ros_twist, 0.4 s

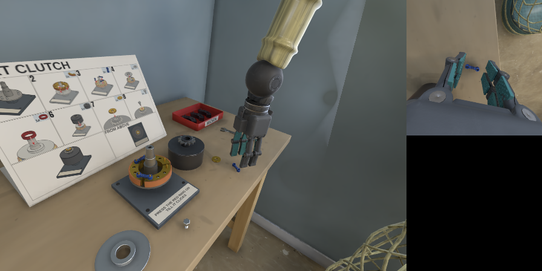R 568 -353 48, 1 0 -100, -20 98 0, 46. Camera 804 76 375, -20 -84 -50, -98 18 10

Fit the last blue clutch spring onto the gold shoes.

twist: {linear: {x: 0.000, y: 0.000, z: -0.026}, angular: {x: 0.01, y: 0.03, z: 0.02}}
gripper: {position: 0.046}
